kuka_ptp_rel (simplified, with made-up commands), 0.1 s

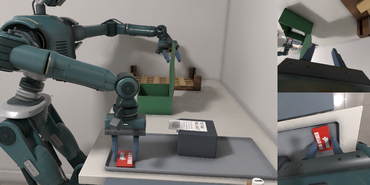R joints 106 72 -123 91 -85 72 -77, 437 -455 19, -1 1 -100, -100 -6 0, 44. L joints 99 56 -102 68 -39 61 -66, 604 290 178, 33 -69 -64, 90 43 0, 56. Torso joints 383. Base. Camera 519 -1150 410, -6 96 -28, 100 7 2

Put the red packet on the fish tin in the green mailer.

R: PTP_REL {A1 1.74, A2 0.66, A3 1.06, A4 0.64, A5 0.13, A6 2.72, A7 0.07}
R: GRIP(42.6)
